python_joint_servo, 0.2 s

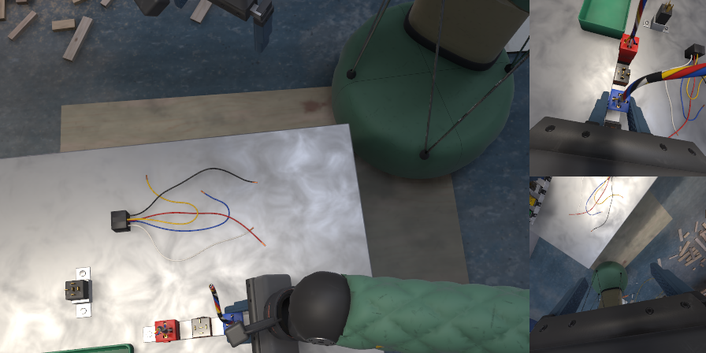R joints 116 59 -93 124 -69 98 -114, 589 -255 309, 0 0 -100, 0 -100 0, 110. L joints 95 28 -105 93 84 -44 17, 893 -54 59, 35 -45 -82, -79 -62 0, 31. Torso joints 555. Camera 893 4 961, -23 -15 -96, -53 85 -1
right.servo_j([2.017, 1.034, -1.619, 2.167, -1.199, 1.717, -1.988])
right.gripper.move(0.110)
left.servo_j([1.664, 0.487, -1.828, 1.622, 1.462, -0.759, 0.300])
left.gripper.move(0.031)
torso.move(0.555)

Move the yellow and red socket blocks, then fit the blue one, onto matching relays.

right.servo_j([2.016, 1.035, -1.620, 2.167, -1.199, 1.716, -1.987])
left.servo_j([1.662, 0.489, -1.824, 1.619, 1.475, -0.762, 0.290])
left.gripper.move(0.052)
